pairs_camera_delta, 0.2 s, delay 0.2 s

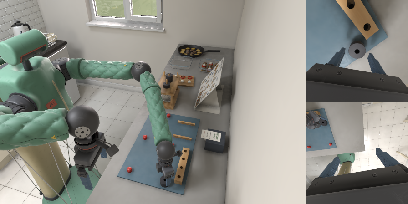R -182 218 697, 2 80 60, -21 59 -78, 110. L 63 388 1113, 2 80 60, 31 57 -76, 70. Base. Camera 1900, -3 -80 -60

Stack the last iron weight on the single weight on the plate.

R: position x=+0 y=+0 z=+0 rotation rx=-0.1 ry=+0.0 rz=+0.0 | L: position x=+1 y=+6 z=+4 | base forward=+0 left=+0 turn_left=+0.0
